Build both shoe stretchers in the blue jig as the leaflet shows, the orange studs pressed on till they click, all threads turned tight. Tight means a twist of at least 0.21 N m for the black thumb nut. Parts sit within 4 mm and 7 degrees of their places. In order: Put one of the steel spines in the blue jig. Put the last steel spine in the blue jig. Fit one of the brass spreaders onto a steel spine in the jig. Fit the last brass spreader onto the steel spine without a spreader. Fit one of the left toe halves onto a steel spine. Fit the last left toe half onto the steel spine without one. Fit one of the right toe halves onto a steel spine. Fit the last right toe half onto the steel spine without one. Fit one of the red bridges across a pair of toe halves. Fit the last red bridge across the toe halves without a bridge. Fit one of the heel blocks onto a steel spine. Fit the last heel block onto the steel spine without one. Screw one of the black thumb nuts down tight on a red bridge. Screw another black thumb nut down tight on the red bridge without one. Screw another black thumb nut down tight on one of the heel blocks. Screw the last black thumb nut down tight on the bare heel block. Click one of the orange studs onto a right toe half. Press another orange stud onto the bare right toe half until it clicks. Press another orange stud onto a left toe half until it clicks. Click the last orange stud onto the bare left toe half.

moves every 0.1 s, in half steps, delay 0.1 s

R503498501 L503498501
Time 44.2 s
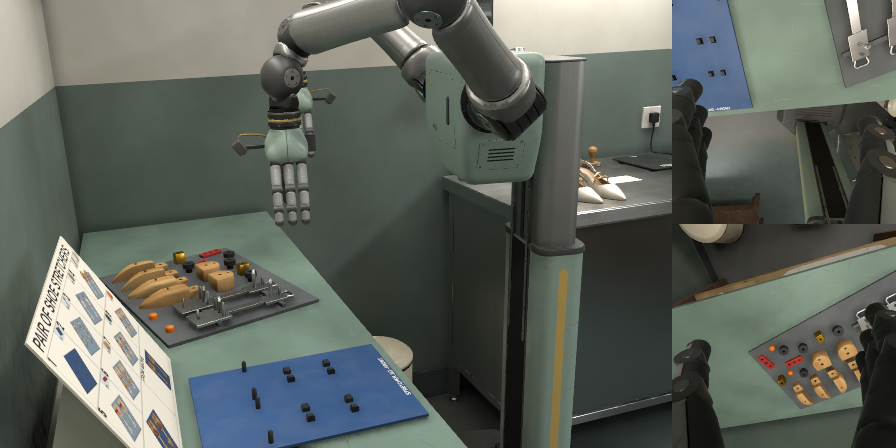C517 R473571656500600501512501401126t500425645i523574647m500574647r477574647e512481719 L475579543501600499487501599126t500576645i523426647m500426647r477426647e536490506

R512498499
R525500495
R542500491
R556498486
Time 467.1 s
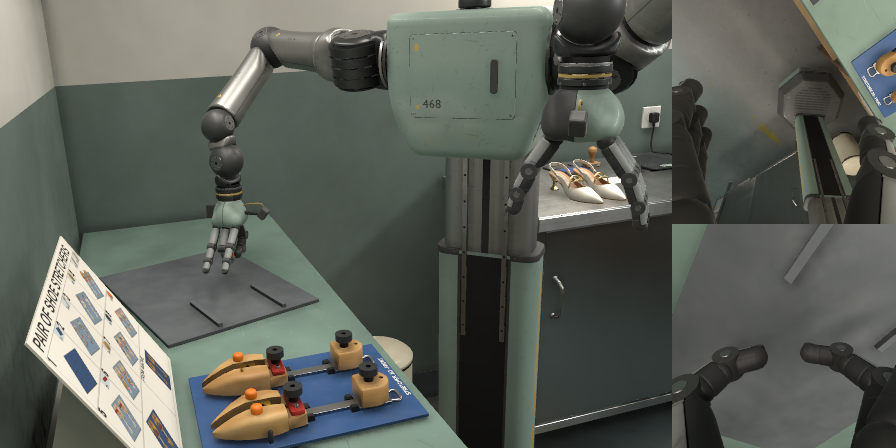C517 R433627617500600497471497404025t500478629i523602629m500521631r477601631e462509670 L572557446501600500411501545126t500576645i523426647m500426647r477426647e638468476

R480504606501524502500e551486528
R479502604501524502500e545486523
R479502604500524500500e540492519
R480506606500524500500e536496517
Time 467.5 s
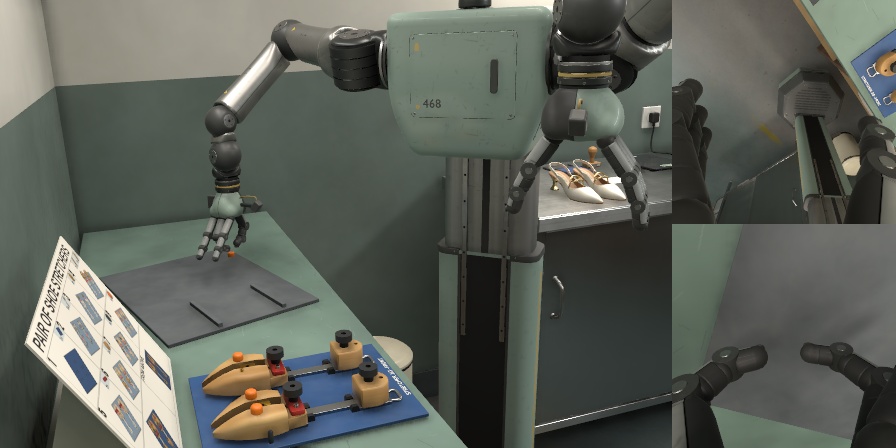C517 R429628639499600498454498411025t500478629i523602629m500521631r477601631e473506675 L572557446501600500411501545126t500576645i523426647m500426647r477426647e638468476

R482508605501522502500e528500512
R484512593501520502500e518506509
R486516575500518500500
R492520552502512499500
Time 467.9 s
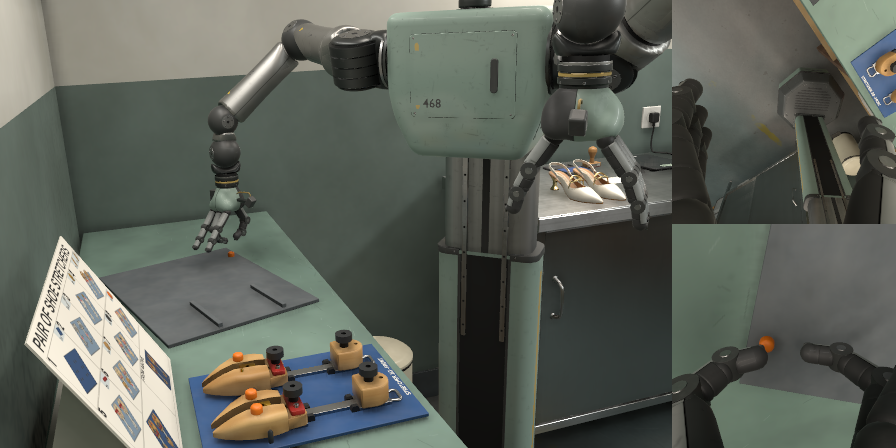C517 R425631659499600498441497420025t500478629i523602629m500521631r477601631e477507677 L572557446501600500411501545126t500576645i523426647m500426647r477426647e638467476

R496520529501506502500
R499512513501502502500
hold
hold
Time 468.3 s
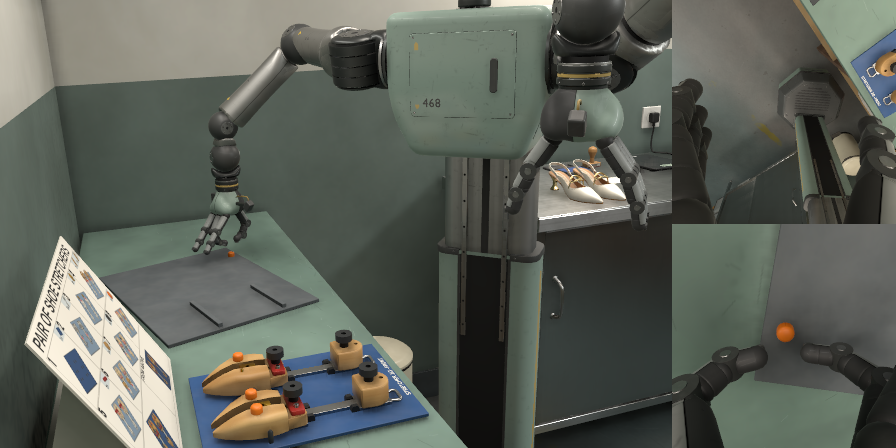C517 R424635663499600498439498421025t500478629i523602629m500521631r477601631e476509677 L572557446501600500411501545126t500576645i523426647m500426647r477426647e638468475

R503498501
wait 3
R504498499
hold
R504498499
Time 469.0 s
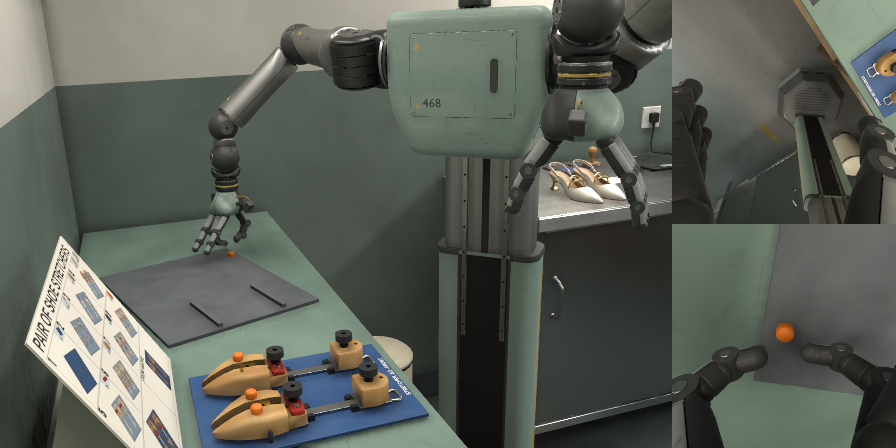C517 R424635663499600498439498421025t500478629i523602629m500521631r477601631e476509677 L572557446501600500411501545126t500576645i523426647m500426647r477426647e638467475

hold
hold
R500508500
R498516501
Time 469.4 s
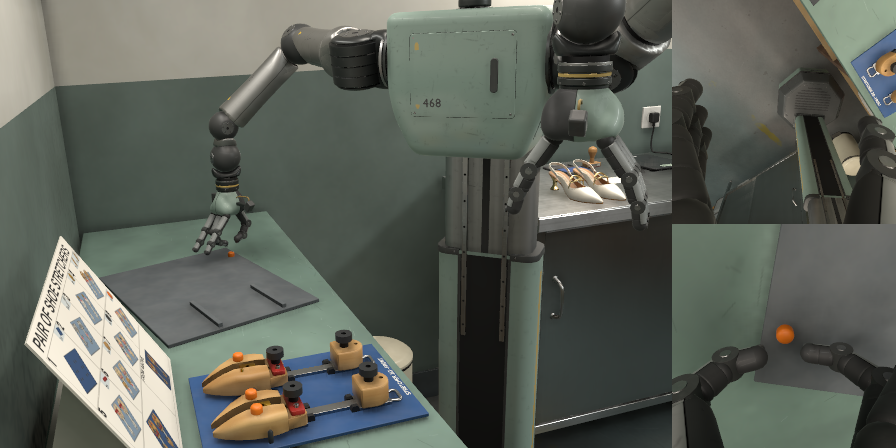C517 R424635663499600498439498421025t500478629i523602629m500521631r477601631e476510677 L572557446501600500411501545126t500576645i523426647m500426647r477426647e638467475

R498522501
R501522502
R503520501
R504514502
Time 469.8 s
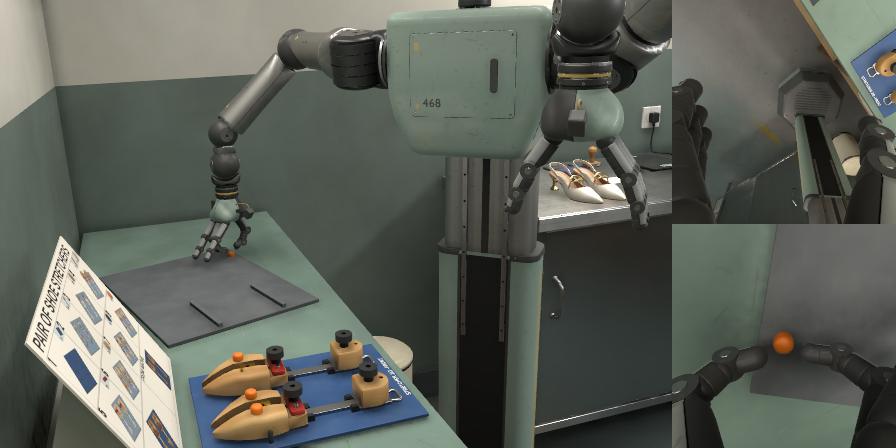C517 R423640663499600498439498421025t500478629i523602629m500521631r477601631e474513676 L572557446501600500411501545126t500576645i523426647m500426647r477426647e638467476

R504508502
R503500501
hold
Rt500502500m500498500r500502498
Rt500505500m500495500
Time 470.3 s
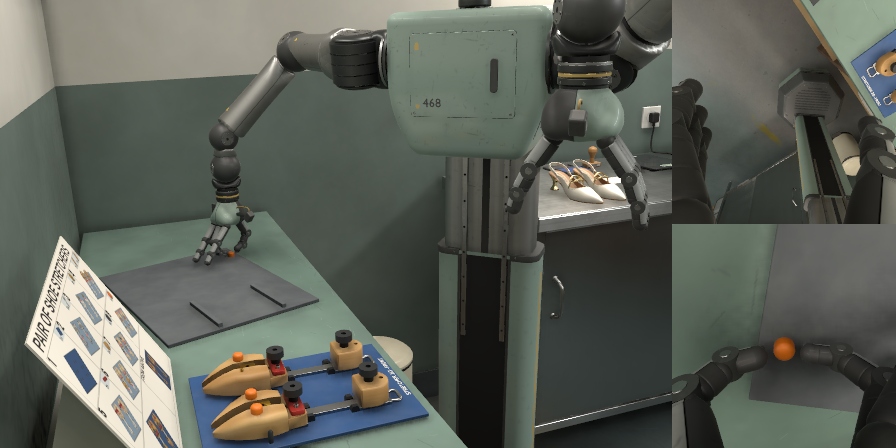C517 R424641663499600498439498421024t500478629i523602629m500520631r477601631e474514676 L572557446501600500411501545126t500576645i523426647m500426647r477426647e638467475

hold
Rt500504500m500495500r500502498
Rt500503500m500495500
Rt500503500m500495500
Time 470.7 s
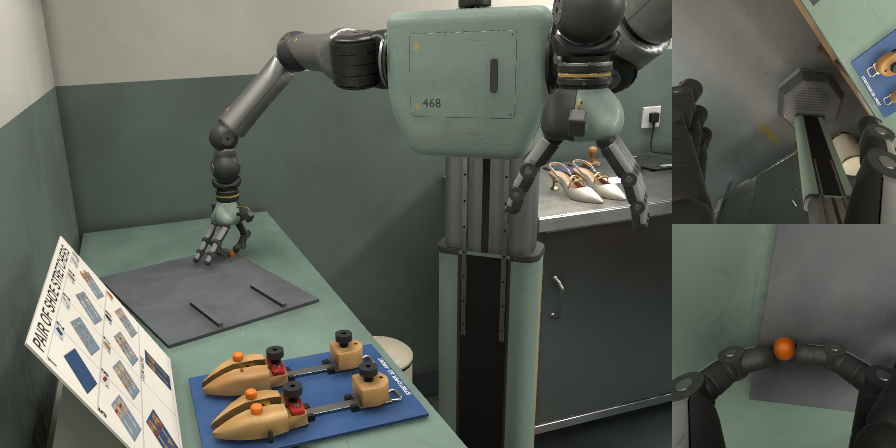C517 R424641663499600498439498421013t500483630i523602629m500514631r477600631e474514676 L572557446501600500411501545126t500576645i523426647m500426647r477426647e638467476

Rt500503500m500495500
Rt500504499m500495499
Rt500501498m500497498
Rt500503497i500497503m500494496r500500499
Rt500505496i500494505m500490494r500497503
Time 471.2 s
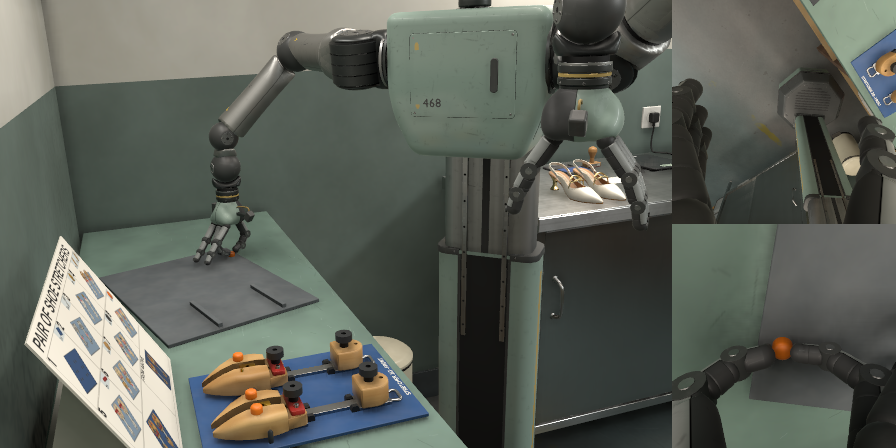C517 R424641663499600498439498421011t500484630i523602629m500513632r477600632e474514676 L572557446501600500411501545126t500576645i523426647m500426647r477426647e638467476

Rr500494505
Rt500507496i500494505m500490494r500494505
Ri500494505r500494504
Ri500493505r500495504
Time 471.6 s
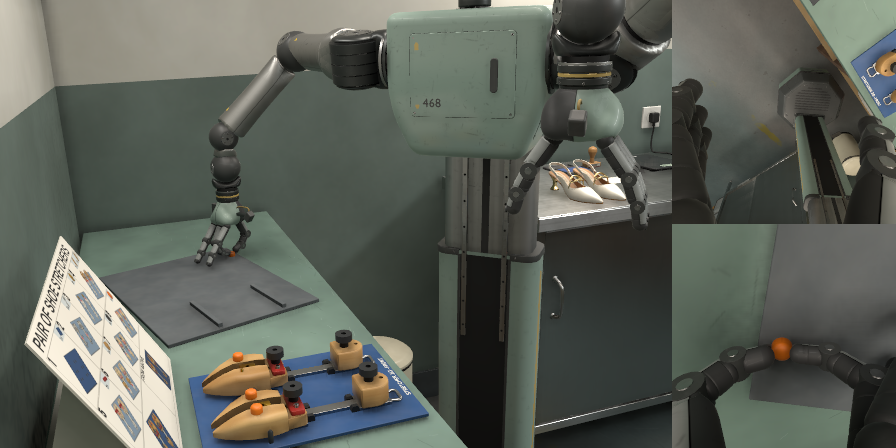C517 R424641663499600498439498421011t500483629i523596635m500512631r477594637e474514676 L572557446501600500411501545126t500576645i523426647m500426647r477426647e638467476

Rr500496502
Ri500496503r500495503
R503496501i500495503
R503482501i500495503r500494503
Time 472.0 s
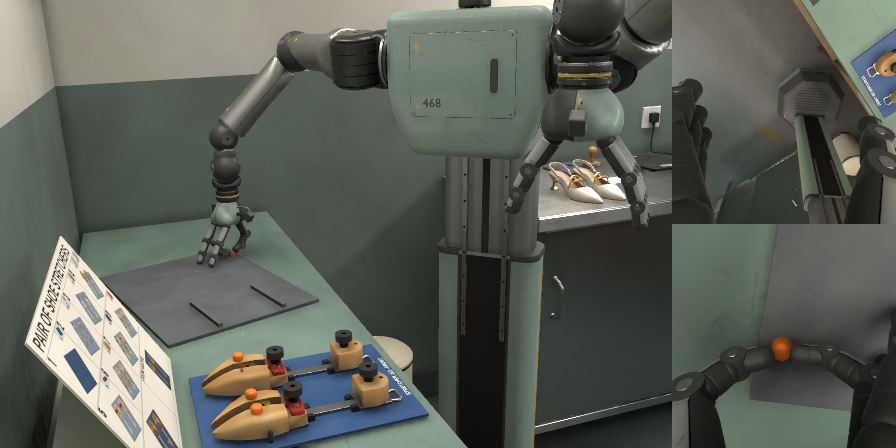C517 R424641663499600498439498421011t500483629i523589640m500512631r477587641e474513676 L572557446501600500411501545126t500576645i523426647m500426647r477426647e638467476

R503468498i500498501
R507456488i500498501r500496502
R507450471i500497501r500496502
R512454446r500496502e512482504
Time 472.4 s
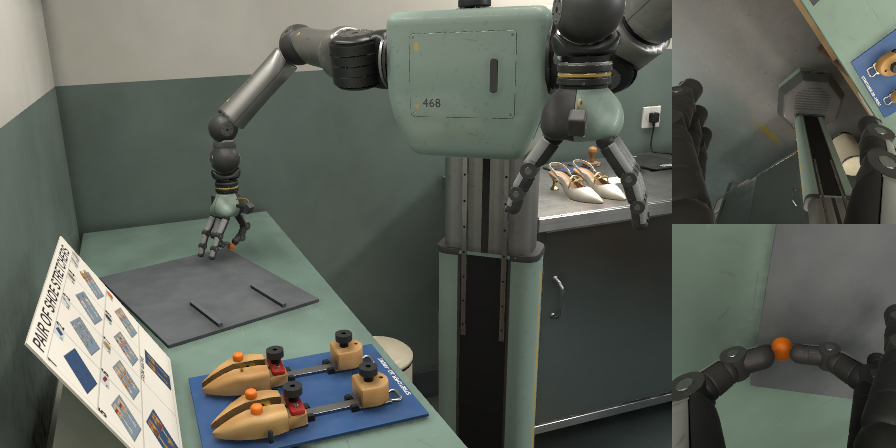C517 R424633660498600498439498421011t500483629i523585642m500512631r477582643e476508677 L572557446501600500411501545126t500576645i523426647m500426647r477426647e638467476

R519462422497500499500
R519474404i500496502r500497501
R522484398
R522490390i500495502
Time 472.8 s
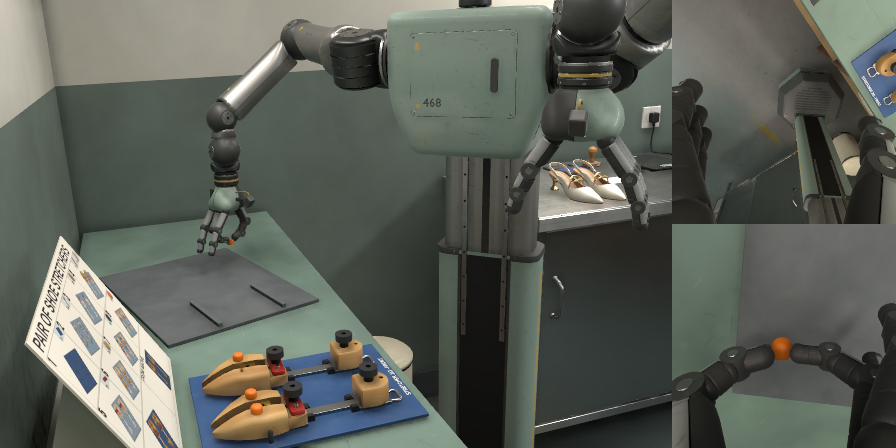C517 R428627640498600498439497421011t500483629i523581644m500512631r477578645e474507676 L572557446501600500411501545126t500576645i523426647m500426647r477426647e638467475

R523492392e458518481
R523492392e448520473
R523490392e440522466
R523492392e431522455
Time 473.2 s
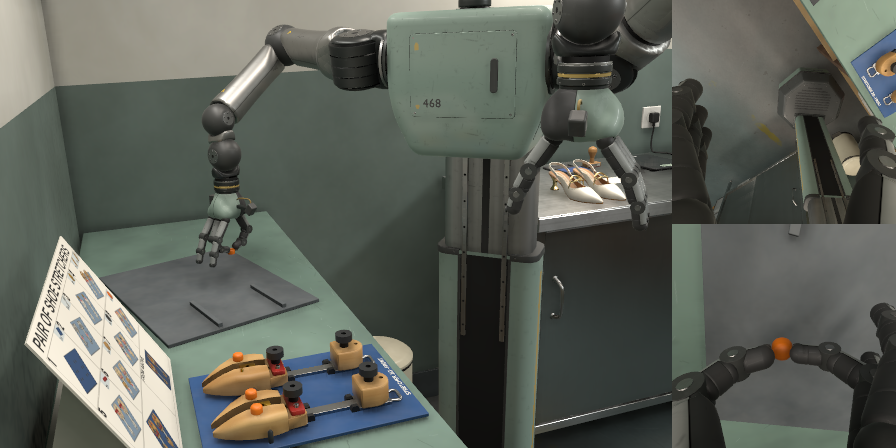C517 R432625616498600498439497421011t500483629i523577645m500512631r477578645e463511670 L572557446501600500411501545126t500576645i523426647m500426647r477426647e638467476

R523492392e429524449
R523490392e424524438
R521490393e420524429
R523492392
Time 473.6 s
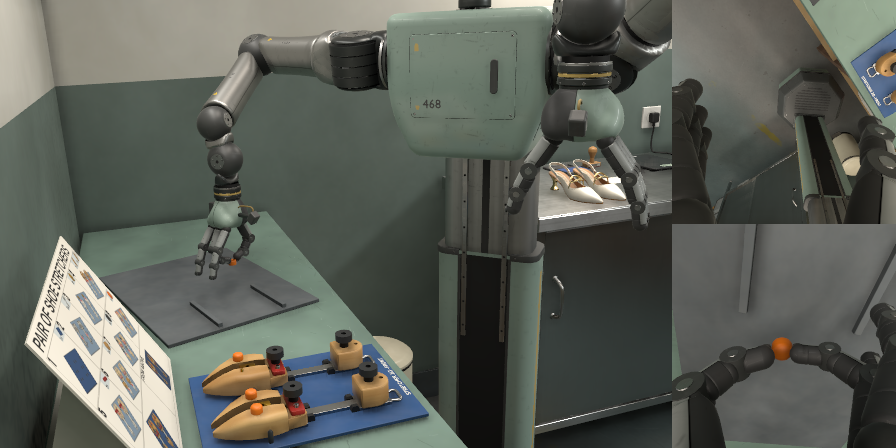C517 R437624592498600498439497421011t500483629i523577645m500512631r477578645e447516657 L572557446501600500411501545126t500576645i523426647m500426647r477426647e638468476

R524492394
R524492394
R523490392
R525490391
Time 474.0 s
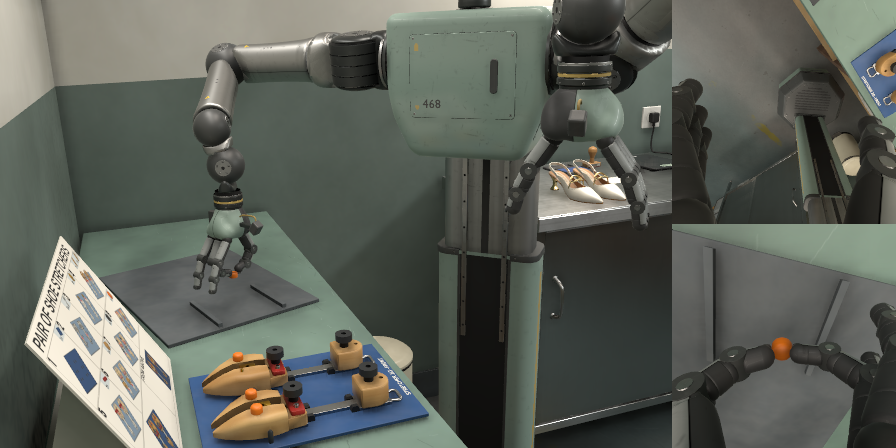C517 R441622568498600498439497421011t500483629i523577645m500512631r477578645e432519636 L572557446501600500411501545126t500576645i523426647m500426647r477426647e638468476

R524490394
R523492395
R521492393e474506377
R521490393e483498376
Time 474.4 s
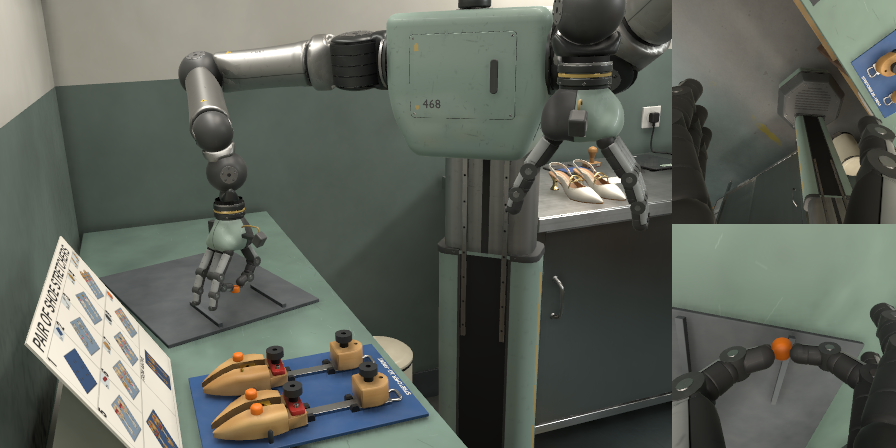C517 R445621545498600498439497421011t500483629i523577645m500512631r477578645e424522610 L572557446501600500411501545126t500576645i523426647m500426647r477426647e638468476

R523490392e492498379
R523490395
R523490392
R523492395
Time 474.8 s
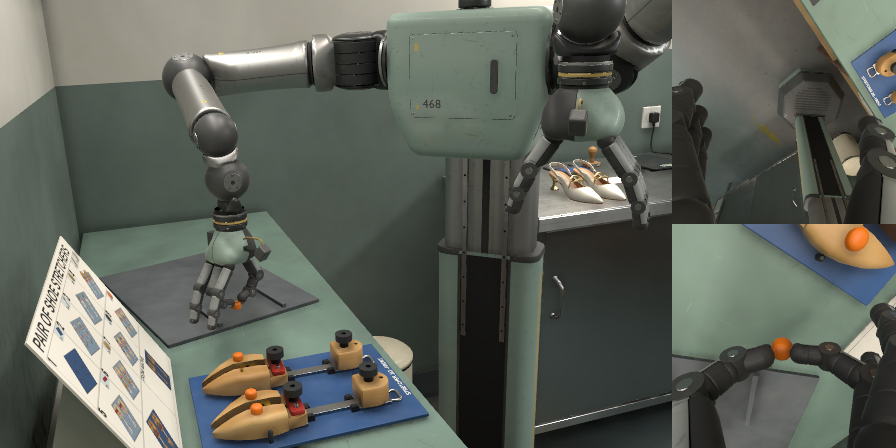C517 R450619521498600498439497421011t500483629i523577645m500512631r477578645e424522585 L572557446501600500411501545126t500576645i523426647m500426647r477426647e638468476

R521496396
R520504399
R520514406
R515528427
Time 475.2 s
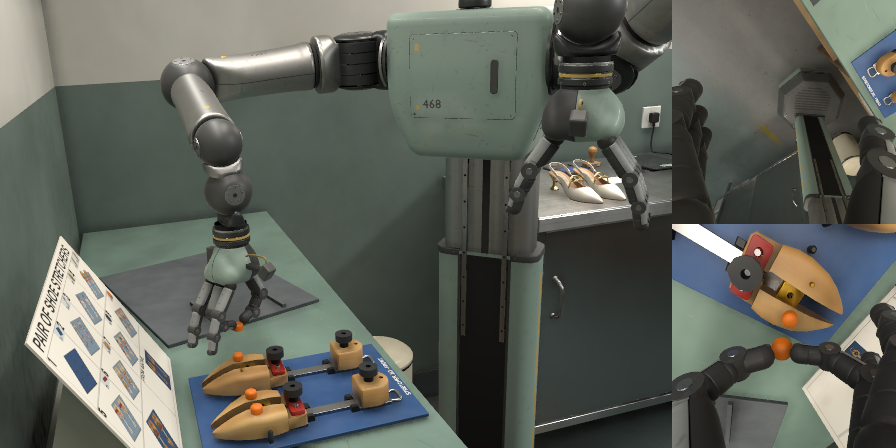C517 R454621498498600498439497421011t500483629i523577645m500512631r477578645e430524564 L572557446501600500411501545126t500576645i523426647m500426647r477426647e638468476

R511538449e528516445
R505540475
R502532492
R500520500
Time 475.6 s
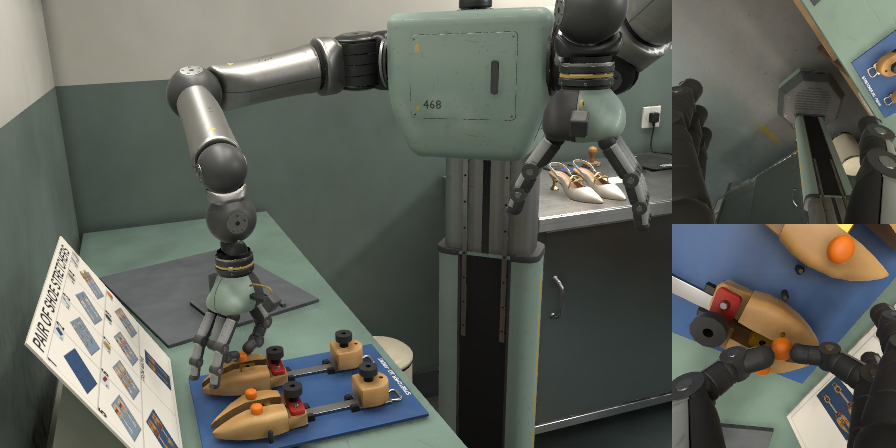C517 R456629491498600498439497421011t500483629i523577645m500512631r477578645e434528556 L572558446501600500411501545126t500576645i523426647m500426647r477426647e638468476

hold
hold
hold
hold
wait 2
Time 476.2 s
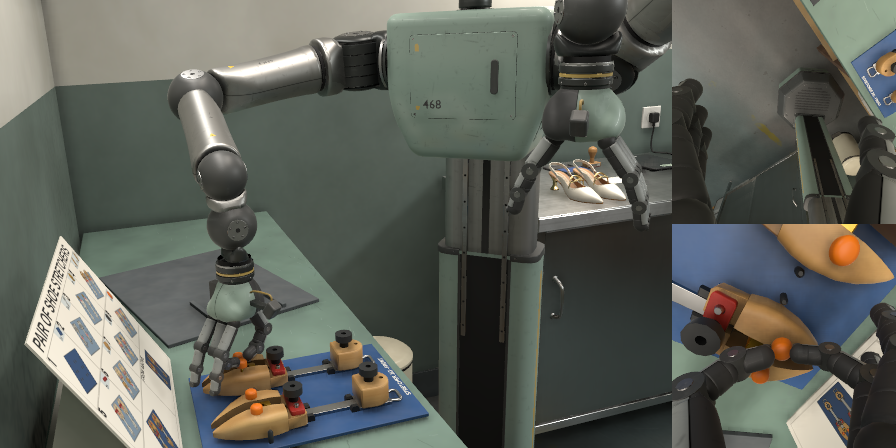C517 R456630491498600497439497421011t500483629i523577645m500512631r477578645e434528556 L572557446501600500411501545126t500576645i523426647m500426647r477426647e638468476

hold
R499500503
R498504504
R498506504
R499504503
R501502502
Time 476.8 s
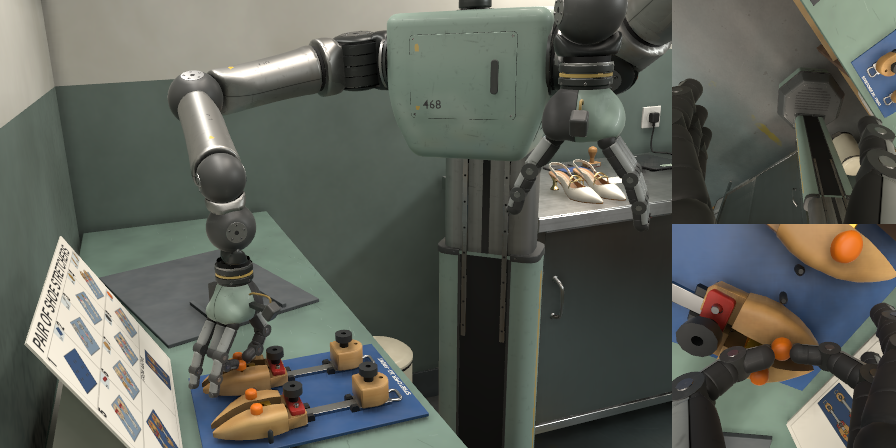C517 R455631491498600498439497421011t500483629i523577645m500512631r477578645e434529556 L572557446501600500411501545126t500576645i523426647m500426647r477426647e638468476

R502502503
R502504503
R501506502
R501498502
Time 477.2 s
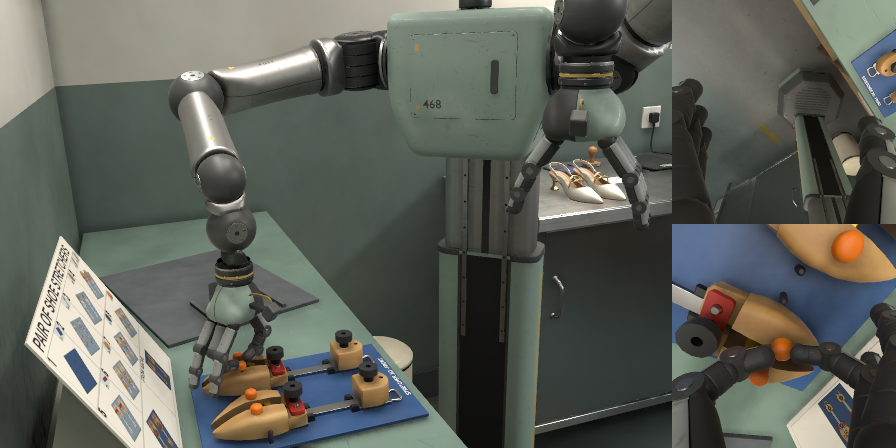C517 R455632491498600497439497421011t500483629i523577645m500512631r477578645e434529556 L572557446501600500411501545126t500576645i523426647m500426647r477426647e638468476

hold
hold
hold
hold
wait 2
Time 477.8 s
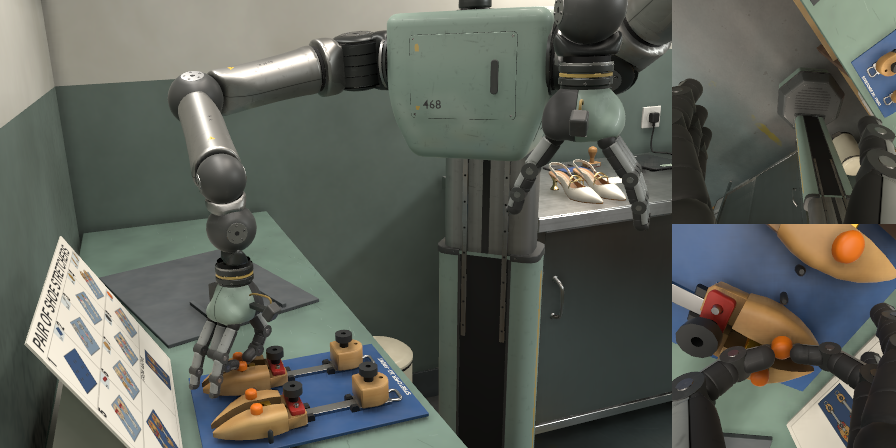C517 R455631491498600498439497421011t500483629i523577645m500512631r477578645e434529556 L572557446501600500411501545126t500576645i523426647m500426647r477426647e638468476

R501496502
R501494502
R501494502
hold
hold
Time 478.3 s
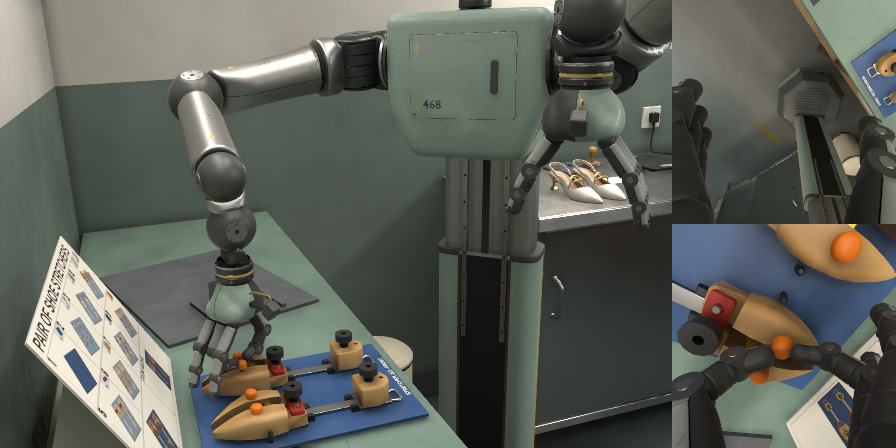C517 R455631491498600498439497421011t500483629i523577645m500512631r477578645e434529556 L572557446501600500411501545126t500576645i523426647m500426647r477426647e638468476

R501502502
R501504502
hold
R501502502
hold
